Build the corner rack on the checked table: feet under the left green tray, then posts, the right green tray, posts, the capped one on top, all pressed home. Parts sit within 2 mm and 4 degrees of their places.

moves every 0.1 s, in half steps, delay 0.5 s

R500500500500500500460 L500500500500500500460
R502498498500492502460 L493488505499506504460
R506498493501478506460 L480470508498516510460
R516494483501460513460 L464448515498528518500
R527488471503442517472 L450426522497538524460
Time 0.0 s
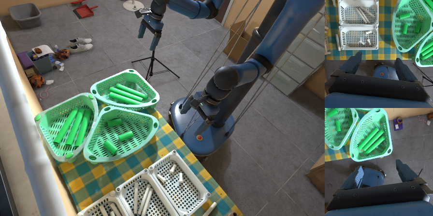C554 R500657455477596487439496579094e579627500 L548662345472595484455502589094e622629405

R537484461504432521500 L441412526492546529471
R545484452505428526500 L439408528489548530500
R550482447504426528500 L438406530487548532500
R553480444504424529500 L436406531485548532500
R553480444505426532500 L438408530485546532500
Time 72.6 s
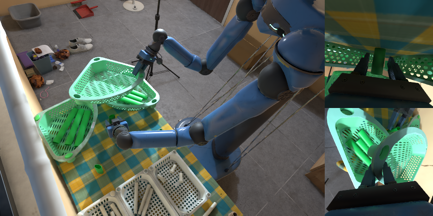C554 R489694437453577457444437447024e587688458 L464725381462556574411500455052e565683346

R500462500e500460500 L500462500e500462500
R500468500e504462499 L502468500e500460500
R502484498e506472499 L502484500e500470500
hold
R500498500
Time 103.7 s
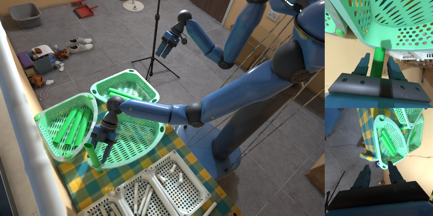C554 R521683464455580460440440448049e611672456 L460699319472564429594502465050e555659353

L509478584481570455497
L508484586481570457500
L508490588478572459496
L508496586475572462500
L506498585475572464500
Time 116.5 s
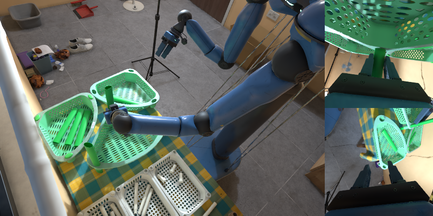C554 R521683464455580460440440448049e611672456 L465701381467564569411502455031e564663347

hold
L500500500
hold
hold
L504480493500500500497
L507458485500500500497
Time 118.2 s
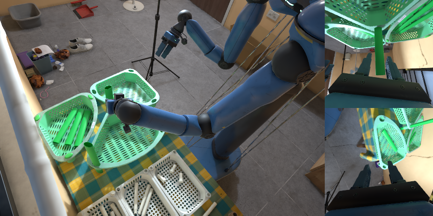C554 R521683464455580460440440448049e611672456 L471671373463567564407476471041e565664345

L500544569446548544500
L495560573449546538500
L491570570454542533500
L490578567457538528500
L488582565460534524500
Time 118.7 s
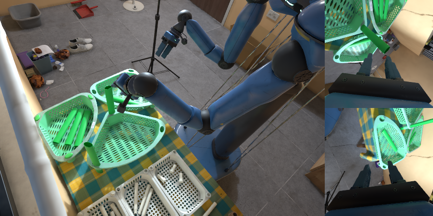C554 R521683464455580460440440448049e611672456 L476658380453573550431434531037e566664350

L485582562463532521500
L485584560463530519500
L486586558463530519500
L484588554466530517500
L484586548466528515500
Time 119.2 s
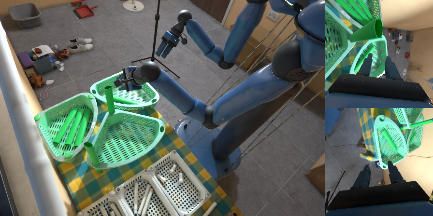C554 R521683464455580460440440448049e611672456 L474675399446576536478446581037e574667358

L484580537466526513500
L489566524475522511500
L494546511484514507500
L495524503491506502500
hold
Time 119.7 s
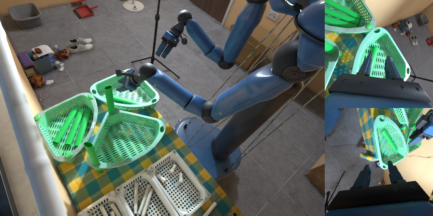C554 R521683464455580460440440448049e611672456 L470699416441577526513478597037e574666364

hold
hold
hold
hold
hold
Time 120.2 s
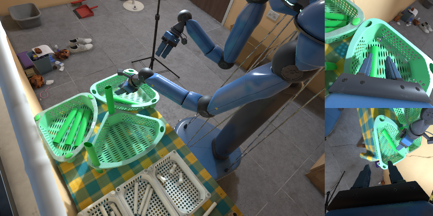C554 R521683464455580460440440448049e611672456 L467714422439576520531500595037e571664369

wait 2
L493514492500494500500
L486530487500488500500
L484542488500490500500
L485546495500492500500
L490540498
L496530499
L498522500
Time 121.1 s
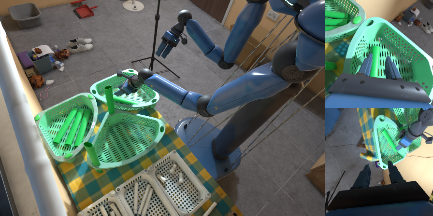C554 R521683464455580460440440448049e611672456 L466716421438577518528500596037e570664369

L498516502
L498510500
L500502500
hold
hold
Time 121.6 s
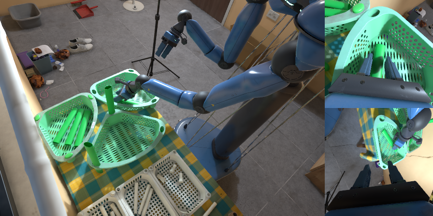C554 R521683464455580460440440448049e611672456 L463727420438577515523500597037e566661371

L500500500500500500497
L500500500500500500497
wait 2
L500500500500500500497
hold
L500498500500500500497
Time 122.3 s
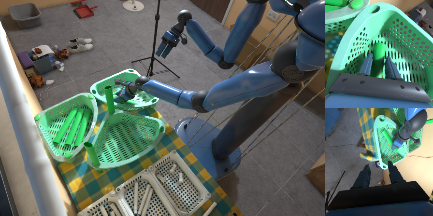C554 R521683464455580460440440448049e611672456 L463729420438577515523500597037e565661372

hold
L500500500500500500497
L500500500500500500497
L500498500500500500497
L500498500500500500497
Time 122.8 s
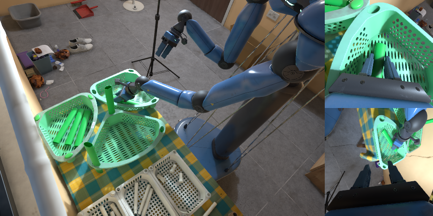C554 R521683464455580460440440448049e611672456 L463729420438577515523500597032e565661372

L500500498500500500497
L500500498500500500497
L502500500500500500497
L502490500500500500497
L500474500500500500497
L500452500504496501497
L500432498506492499497
L510420490517478497500
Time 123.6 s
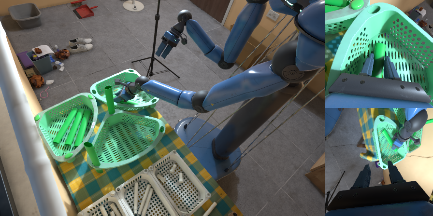C554 R521683464455580460440440448049e611672456 L462729420438577515523500597031e565661372

L525414477534458495500
L543422462544446493500
L553428452549442492500
L559436445551440492500
L564444442553440493500
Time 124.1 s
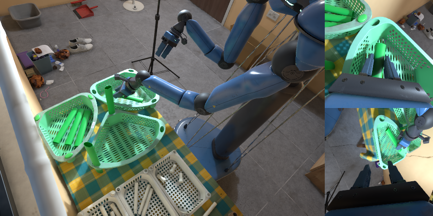C554 R521683464455580460440440448049e611672456 L463716420437576515518496598031e567662370

L566450440553440493500
L568454439553440493500
L569458437555440493500
L571462437555438491500
L571466435557436492500
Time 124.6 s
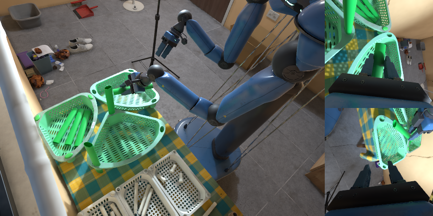C554 R521683464455580460440440448049e611672456 L476696408434574514467455583031e581669362

L571472435559438494500
L569480437559438494500
L566486440560438494500
L565492444560438494500
L561498445560440494500
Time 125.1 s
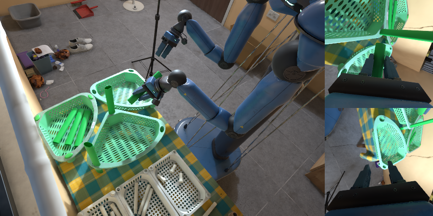C554 R521683464455580460440440448049e611672456 L496684391431571514432430520031e600672350

L556508449560442494500
L553516452560442494500
L546528459560444496500
L535542469558448498500
L523548480544460497500
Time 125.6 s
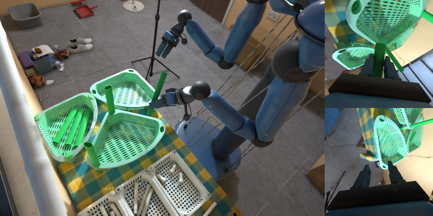C554 R521683464455580460440440448049e611672456 L514680374427568512440445442031e624669341

L510546492523478499500
L502534498508492500500
L500514500502498498497
L500502500500500500497
L500498500500500500497
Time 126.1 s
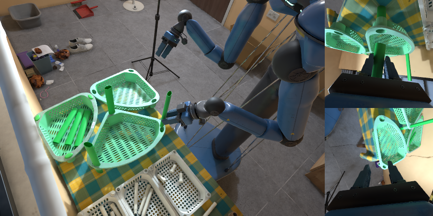C554 R521683464455580460440440448049e611672456 L527687363424564510481493402031e647659339

L502500500500500500497
L500500500500500500497
L500500500500500500497
L500498500500500500497
L500498500500500500497
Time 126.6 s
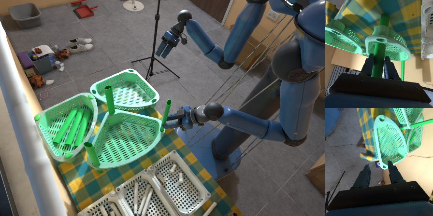C554 R521683464455580460440440448049e611672456 L527693362424564510488500401031e650657338

L500500500500500500497
L500500500500500500497
L500500500500500500497
L500500500500500500497
L500502500500498500497
L498508500498494500497
L498512500498490500500
L500512498498488500500
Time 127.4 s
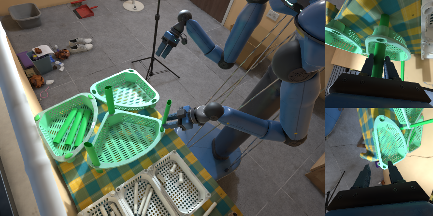C554 R521683464455580460440440448049e611672456 L528693362424564510488501401031e650657338

L500508498
L500502500500496500500
hold
hold
L500500500500500500497
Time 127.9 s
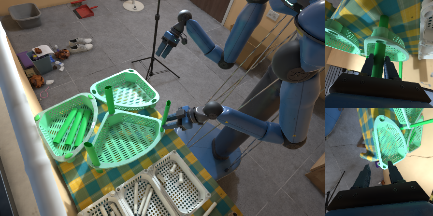C554 R521683464455580460440440448049e611672456 L527695362424564505493500400031e649658335

L500502500500502500497
L500506500500502500497
L500510500500500500497
L500510500
L500506500
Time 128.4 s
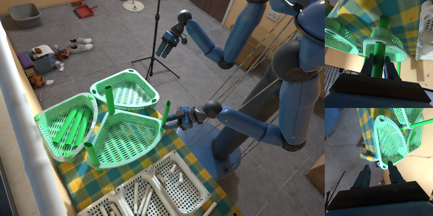C554 R521683464455580460440440448049e611672456 L527696362423564503496499400031e647658333

hold
hold
hold
hold
hold
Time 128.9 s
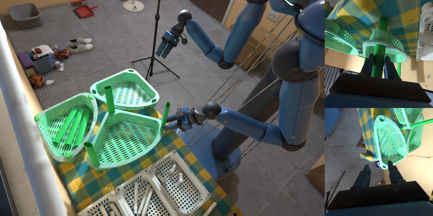C554 R521683464455580460440440448049e611672456 L527698362423564503496499400031e647658333

L500506500
L500514500500500500497
L500518500500500500497
L500516500500500500497
L500508500500500500497
L500502500500500500497
L500500500500500498497
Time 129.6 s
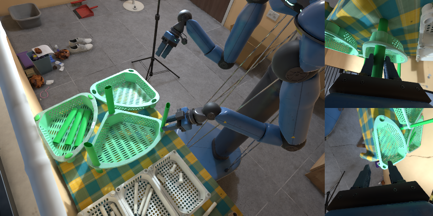C554 R521683464455580460440440448049e611672456 L527699362424564503496499400031e647658333

L500498500500500498497
hold
L500498500500500500497
L500498500500500500497
L500498500500500500497
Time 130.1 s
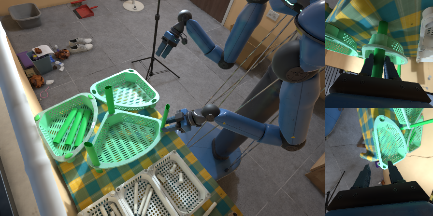C554 R521683464455580460440440448049e611672456 L527701362423564503495500400031e647658333

L500500500500500500497
L500500500500500500497
L500500500500500500497
L500498500500500500497
L500498500500500500497
L500500500500500500497
L500500500500500500497
L500500500500500500497
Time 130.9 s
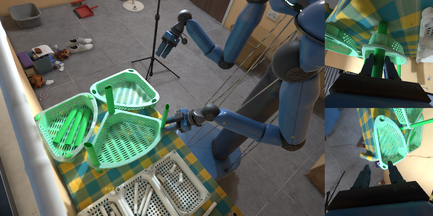C554 R521683464455580460440440448049e611672456 L527701362424565503496500400031e647658334

L500500500500500500519
hold
hold
hold
hold
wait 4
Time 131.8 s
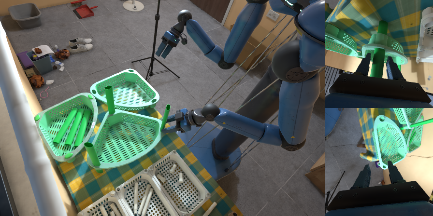C554 R521683464455580460440440448049e611672456 L527701362424565503496500400050e647658334

R489516494 L513484499
R479534483 L525466499
R469554473 L535456499
R458570467 L541456501498502498500
R455576464 L545476508500506492500
R456572466 L548502514501508486500
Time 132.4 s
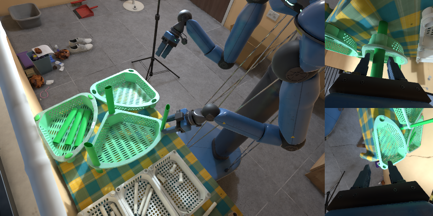C554 R520684464455580460440440448049e611672456 L527701362424565503496500400050e647658334

R467556473 L545540518502510482500
R477538481 L539570520502510480500
R490518492 L531586519502510482500
R497504497 L521586515501508484500
L514570509501506488500
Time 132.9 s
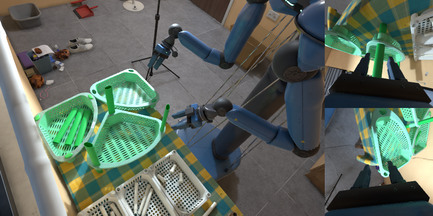C554 R510701456455580460440440448049e611672456 L539692363427568505493500400050e652653325

L509546506502506490500
L503524503
hold
hold
hold
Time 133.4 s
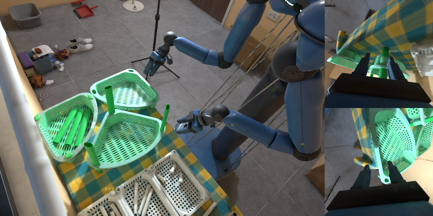C554 R506708452455580460440440448049e609672457 L547712368440579512485503401050e651652321

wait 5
R493512494
R484528486
R477538481
R474544478
R478540479
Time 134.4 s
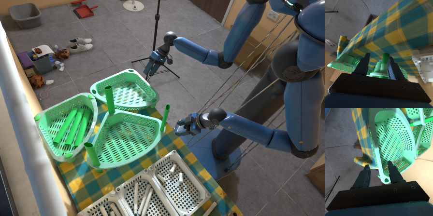C554 R506708452455580460440440448049e609672457 L548716368443581514483504402050e651653324

R481534482
R484528486500500502500
R488520489
R493510494
hold
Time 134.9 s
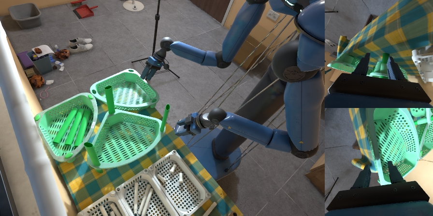C554 R501716449455580460440440448049e606672458 L548716368443581514483504402050e651653324

hold
R502500500500500500460
R502500500500500500460
R500500500500500500460
hold
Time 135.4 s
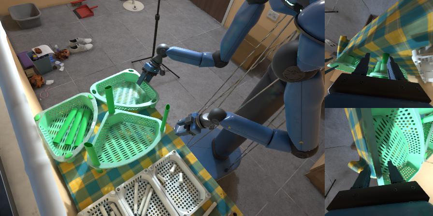C554 R497723445455579460440439448049e603672458 L548716368443581514483504402050e651653324

R500500500500500500460
R500500500500500500469
hold
hold
hold
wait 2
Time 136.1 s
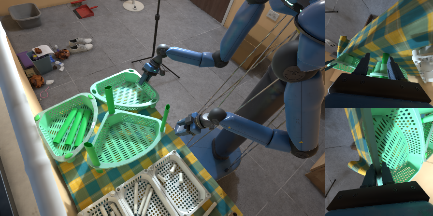C554 R497723445455579460440439448019e603672458 L548716368443581514483504402050e651653324

hold
R500494500 L500494500
R500482500e500482500 L500482500e497482497
R500464500e500464500 L500466500e497464497
R500452500e500456500 L502454500e498456498
R500448500e502458500 L502450500e500458498
R500450500e502460500 L500454500e500460500
R500460500e500460500 L500464500e498462500
R500478498e500466500 L500478500e496468501
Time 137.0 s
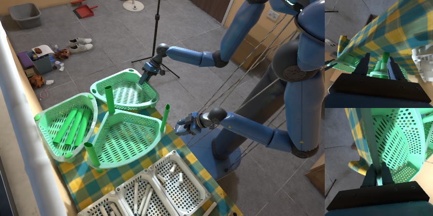C554 R497722445455580460440440447019e603670458 L548714368442581514483504402050e651652324

hold
R500498500
hold
hold
hold
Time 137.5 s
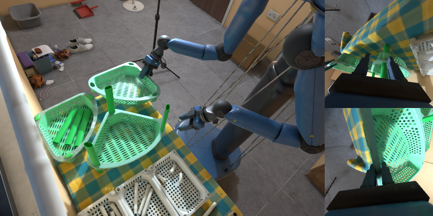C554 R497709445455580460440440447019e603659458 L548702368443581514483504402050e651640324

R502478500
R500456500
R490438500
R480428498500498502500
R474426497500496500500
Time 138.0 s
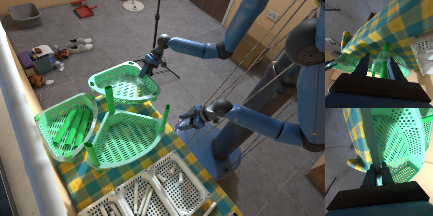C554 R497708445455580460440440447019e603657458 L548701368443581514483504402050e651638324

R468428497500494500500
R464428498500492500500
R462430498500492500500
R460430496500494502500
R460432494500494502500
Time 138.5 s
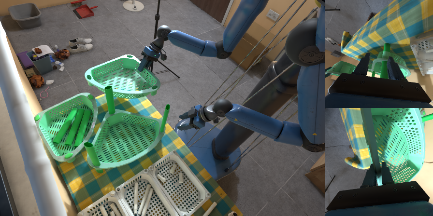C554 R495694445455580460441440447019e601656458 L548701368443581514483504402050e651638324

R460432494500492500500
R461432492500492500500
R459432489500492502500
R460432485500490502500
R463432482500490500500
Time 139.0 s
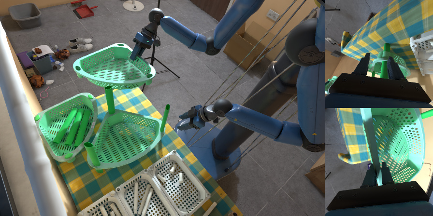C554 R484675444458580458444440442019e586654460 L548701368443581514483504402050e651638324

R465432480500490500500
R467432474500490502500
R470434469500490502500
R476436460498486500500
R482442451498486500500
